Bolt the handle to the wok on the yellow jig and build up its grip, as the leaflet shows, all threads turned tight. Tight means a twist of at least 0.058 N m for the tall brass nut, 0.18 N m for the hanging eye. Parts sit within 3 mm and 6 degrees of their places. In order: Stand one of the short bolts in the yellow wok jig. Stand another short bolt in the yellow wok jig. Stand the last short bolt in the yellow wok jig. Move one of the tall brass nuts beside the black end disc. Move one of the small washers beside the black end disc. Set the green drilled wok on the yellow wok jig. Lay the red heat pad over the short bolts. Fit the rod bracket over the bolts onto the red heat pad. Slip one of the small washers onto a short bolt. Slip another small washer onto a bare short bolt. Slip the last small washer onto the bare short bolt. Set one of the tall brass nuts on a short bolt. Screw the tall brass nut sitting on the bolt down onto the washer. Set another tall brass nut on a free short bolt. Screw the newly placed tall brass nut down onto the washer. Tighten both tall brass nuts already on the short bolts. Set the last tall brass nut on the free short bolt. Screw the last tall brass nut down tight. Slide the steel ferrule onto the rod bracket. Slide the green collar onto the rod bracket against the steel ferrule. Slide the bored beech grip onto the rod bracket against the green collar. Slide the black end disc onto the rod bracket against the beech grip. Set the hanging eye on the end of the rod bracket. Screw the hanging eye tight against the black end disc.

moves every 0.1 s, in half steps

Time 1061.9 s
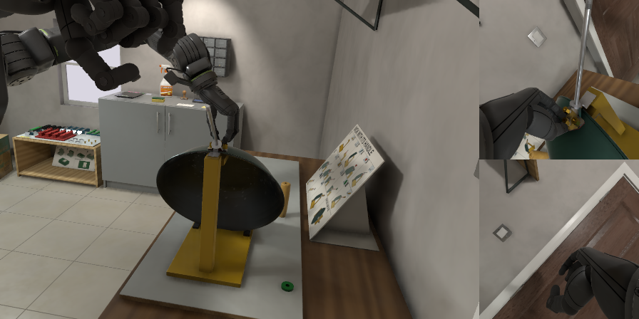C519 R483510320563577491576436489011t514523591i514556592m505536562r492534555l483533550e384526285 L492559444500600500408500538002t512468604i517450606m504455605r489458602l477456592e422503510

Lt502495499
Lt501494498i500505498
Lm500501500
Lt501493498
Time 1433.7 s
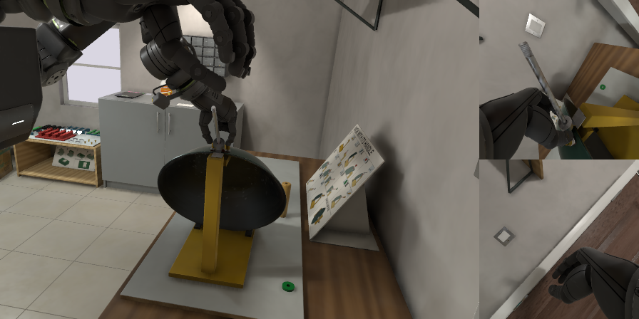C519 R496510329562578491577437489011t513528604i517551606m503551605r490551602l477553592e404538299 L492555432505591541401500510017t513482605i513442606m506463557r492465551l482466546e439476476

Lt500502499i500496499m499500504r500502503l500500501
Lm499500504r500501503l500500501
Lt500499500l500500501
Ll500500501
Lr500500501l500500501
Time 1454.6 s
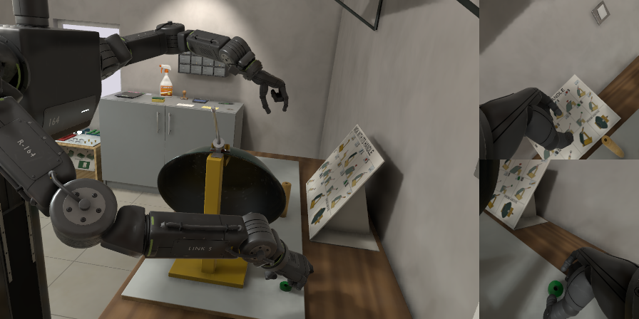C519 R534628419497591541599498511029t513509594i514565591m505536562r492534555l482532550e442574378 L528551509525597494406526522020t513483605i513438605m505463562r492467555l482467550e440510569

Rt500501498i500499500m499500500r499500500l500501500
Rt500501496i500501501m500500501r500500501
Rm500500501r500500501l500500501
Rt500502498
Rt500503499
hold
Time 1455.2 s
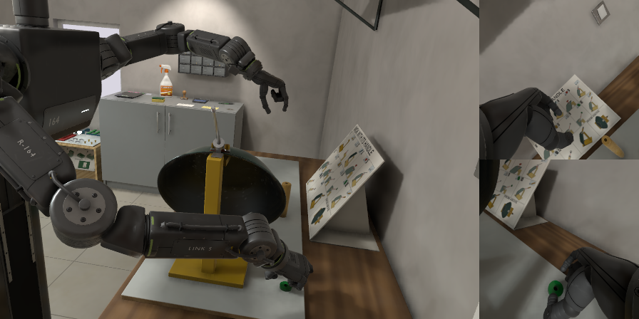C519 R534628419497591541599498511026t513512591i514565592m505536562r492534555l482533550e442574378 L528551509525597494406526522020t513483605i513438605m505463562r492467555l482467550e440510569

hold
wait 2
R496512498
R497526495
R495532496
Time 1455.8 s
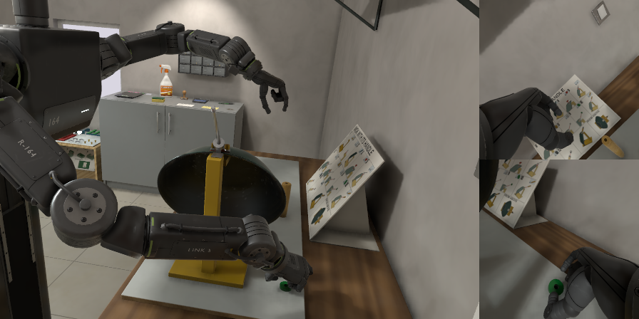C519 R534629419497591541599498511025t513513590i514565592m505536562r492534555l482533550e442574379 L528551509525597494406526522020t513483605i513438605m505463562r492467555l482467550e440510569

R496530498
R496518498
hold
hold
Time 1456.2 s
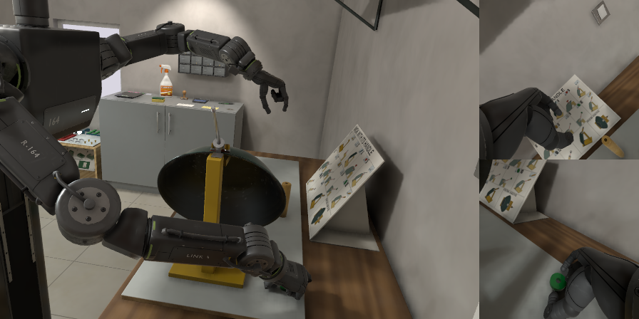C519 R534634419497591541599498511025t513513590i514565592m505536562r492534555l482533550e442575381 L528551509525597494406526522020t513483605i513438605m505463562r492467555l482467550e440510569

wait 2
R497500499
hold
R497500499
Rt501501500
hold
R497500499
hold
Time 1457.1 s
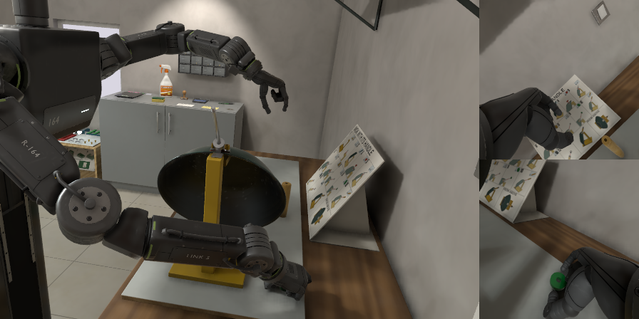C519 R534635419497591541599498511024t514514590i514565592m505536562r492534555l482533550e442575382 L528551509525597494406526522020t513483605i513438605m505463562r492467555l482467550e440510569

hold
Rt500502500i500497500
Rt500504500i500495500
hold
Rt500504500i501495500
Ri501495500
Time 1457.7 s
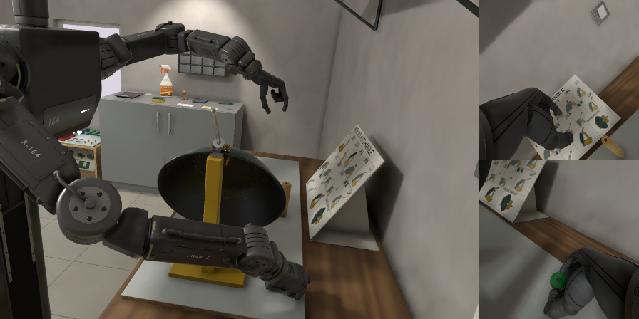C519 R534635419497591541599498511019t514517590i514560592m505536562r492534555l482533550e442575382 L528551509525597494406526522020t513483605i513438605m505463562r492467555l482467550e440510569

Ri501495500
Rt500503500i500495500
Rt500504500i500495500
Rt499500500i500499500
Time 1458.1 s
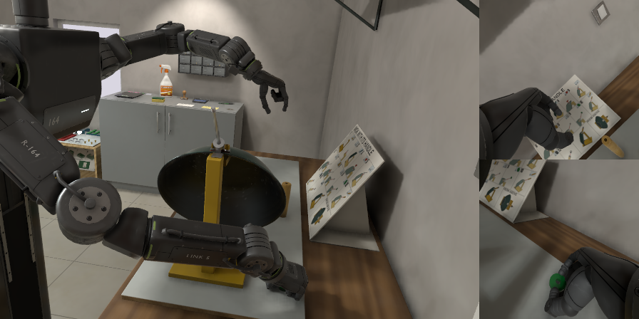C519 R534635419497591541599498511014t515519590i514555592m505536562r492534555l482533550e442575382 L528551509525597494406526522020t513483605i513438605m505463562r492467555l482467550e440510569

Rt499502499i500497498m500500499r500500499l500500499
Ri501497498m500500497r500500497l500500498
R496500498t500504499i501496498
Rm500500497l501500498
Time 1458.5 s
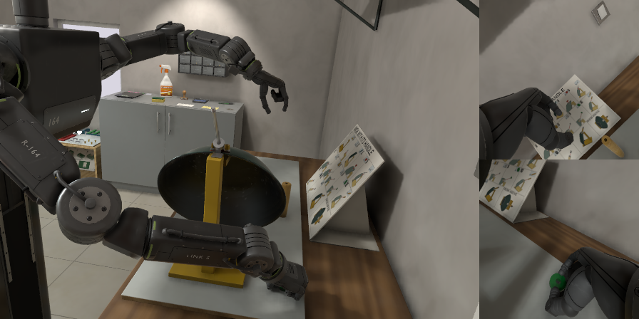C519 R534635419497591541599498511013t514520590i515554591m505536560r492534554l482533549e442575382 L528551509525597494406526522020t513483605i513438605m505463562r492467555l482467550e440510569

Rt500502499m500500497r500500498l501500498
Rt499502499r500500498
Rm500500498l500500498
Rr500501498l500501499
R497494499m500501499l500501499
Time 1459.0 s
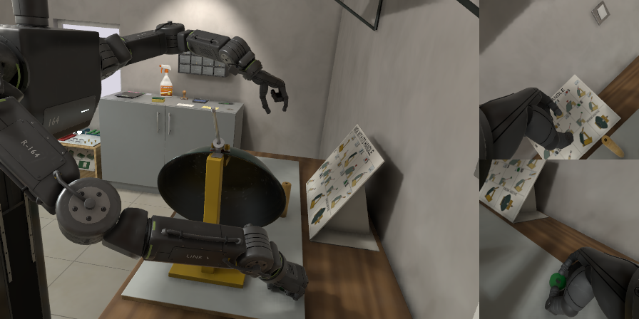C519 R534635419497591541599498511013t515521590i515555592m505536557r492534551l482533546e442575382 L528551509525597494406526522020t513483605i513438605m505463562r492467555l482467550e440510569

R497488499
R497482499i500496499
R497478499t499501499
R497476499t500501499m500500501
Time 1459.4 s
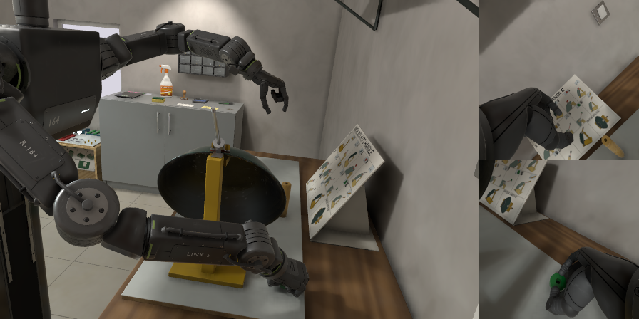C519 R534632419497591540599498511013t514521591i514555592m505537556r492535550l482534545e442575380 L528551509525597494406526522020t513483605i513438605m505463562r492467555l482467550e440510569

R497476499r500500501
R496480498l500500501
hold
hold
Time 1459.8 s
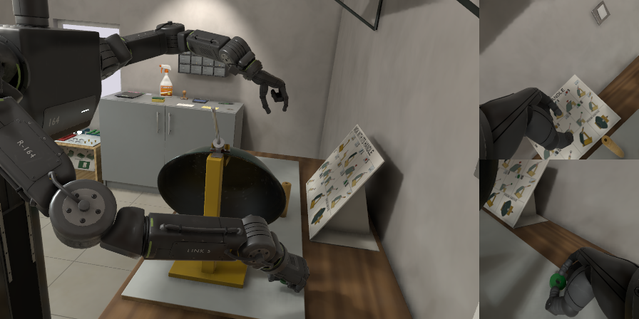C519 R534629419497591540599498511013t514521591i514555592m505537557r492535551l482534546e442574379 L528551509525597494406526522020t513483605i513438605m505463562r492467555l482467550e440510569

R497496499
hold
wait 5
R496478498502498499500
R494454494
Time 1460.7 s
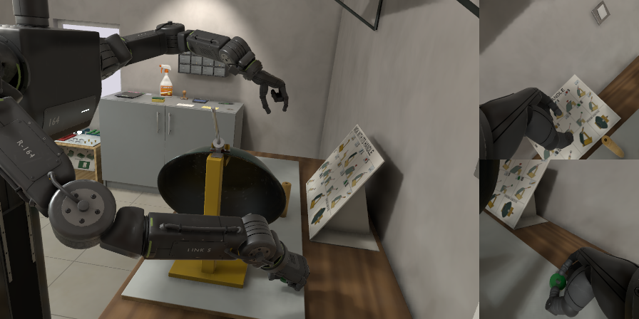C519 R534628419497591541599498512013t514521591i514555592m505537557r492535551l482534546e442574378 L528551509525597494406526522020t513483605i513438605m505463562r492467555l482467550e440510569

R488418486506494498500
R481392479509490496500
R478374474513488494500
R477364472514486493500
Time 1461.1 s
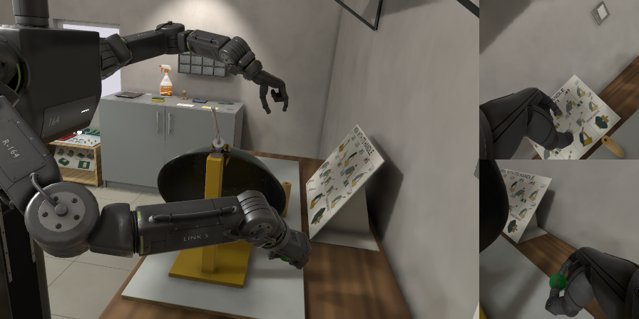C519 R532610416497589545599495516013t514521591i514555592m505537557r492535551l482534546e439572369 L528551509525597494406526522020t513483605i513438605m505463562r492467555l482467550e440510569

R477360472516486494500
R478358474516486494500e497460449
R478358474516486494500t499502499
R477360472516486494500i501495498r499500499l500500499
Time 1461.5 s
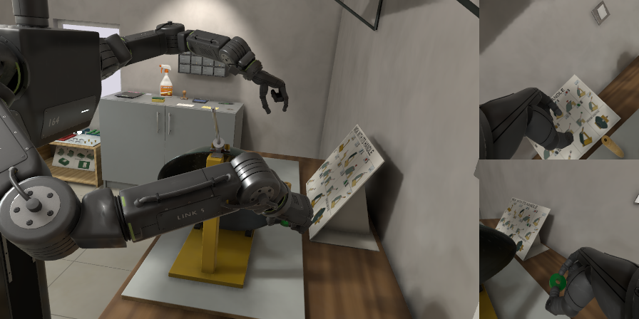C519 R529590412497586551597490522013t514521591i514555592m505537557r492535551l482534546e437566360 L528551509525597494406526522020t513483605i513438605m505463562r492467555l482467550e440510569

R477358472516484494500m500500499
R474358472516484494500
R468362473518484495500
R458366473522482493500
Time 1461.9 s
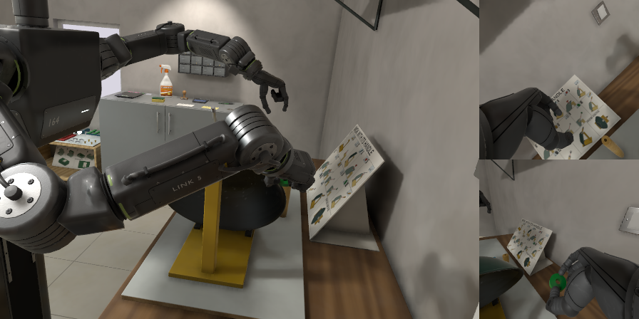C519 R524563408495580560594484530013t514521591i515555592m505537556r491534550l482534545e438560355 L528551509525597494406526522020t513483605i513438605m505463562r492467555l482467550e440510569

R443372473527480489500
R429380473533476488500
R417390476537474487500
R409402479539474486500
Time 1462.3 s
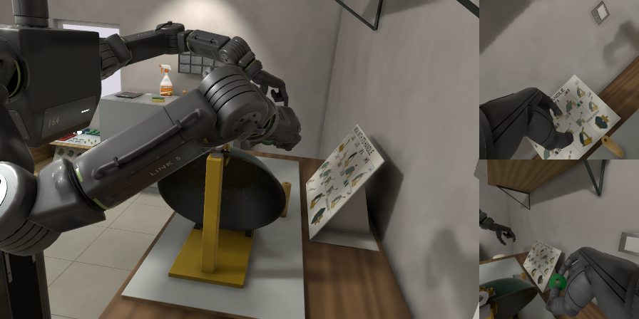C519 R512543404491569572588471538013t514521591i515555592m505537556r491534550l482534545e434558349 L528551509525597494406526522020t513483605i513438605m505463562r492467555l482467550e440510569

R402416483541474485500e456520474
R400430490542476487500
R401448499543478488500
R408464506540480488500
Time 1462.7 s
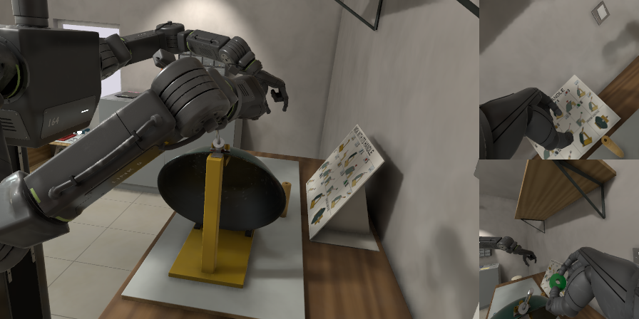C519 R496531403486551585580455540013t514521591i515555592m505537556r491534550l482534545e425562345 L528551509525597494406526522020t513483605i513438605m505463562r492467555l482467550e440510569

R432488517531486492500
R459506525518490495500
R483514521
R493510512504496499500
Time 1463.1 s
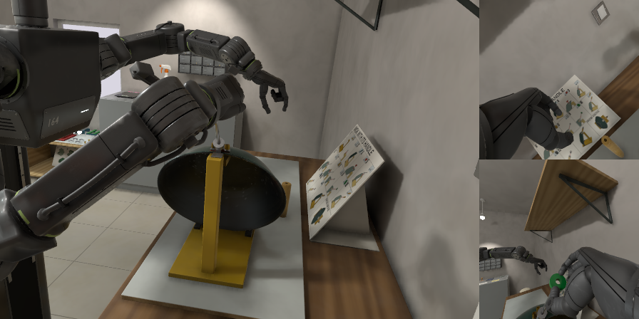C519 R489531406483543589576448539013t514521591i515555592m505537556r491534550l482534545e420569346 L528551509525597494406526522020t513483605i513438605m505463562r492467555l482467550e440510569

hold
hold
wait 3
R498498501
hold
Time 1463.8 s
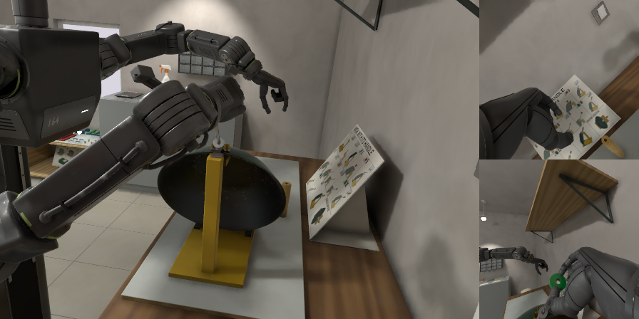C519 R489531407483542589576448539013t514521591i515555592m505537556r491534550l482534545e420569347 L528551509525597494406526522020t513483605i513438605m505463562r492467555l482467550e440510569

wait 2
R497500502501500502500
R496504505501498504500
R497508507499496506500
R497508507
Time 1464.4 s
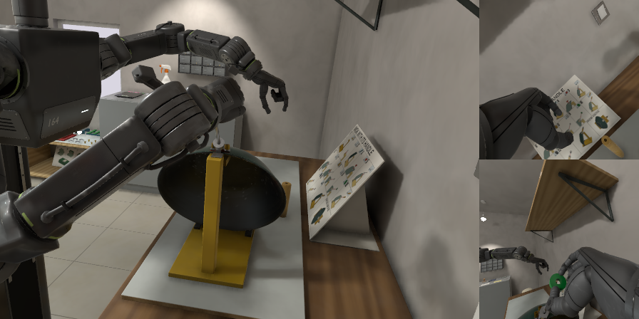C519 R489532407481542589576449540013t514521591i515555592m505537556r491534550l482534545e421569347 L528551509525597494406526522020t513483605i513438605m505463562r492467555l482467550e440510569

R497506507
R498506508
R498508508
R498508508
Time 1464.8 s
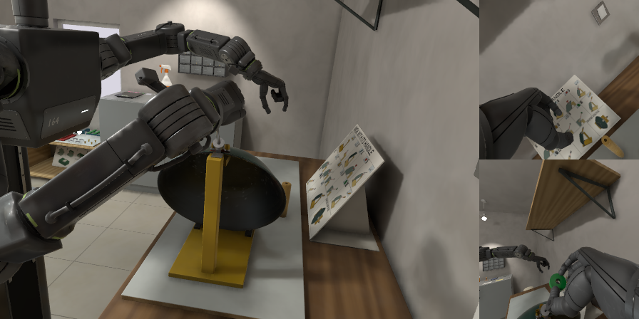C519 R489533409480542588576450541013t514521591i515555592m505537556r491534550l482534545e421570348 L528551509525597494406526522020t513483605i513438605m505463562r492467555l482467550e440510569

R498508508
R498508508
R498506508
hold
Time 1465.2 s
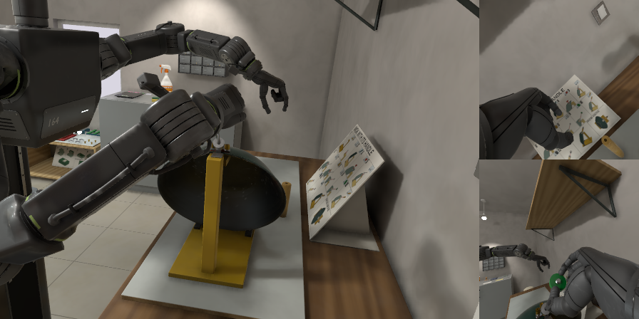C519 R489535410480542589576450541013t514521591i515555592m505537556r491534550l482534545e421571348 L528551509525597494406526522020t513483605i513438605m505463562r492467555l482467550e440510569

hold
hold
hold
hold
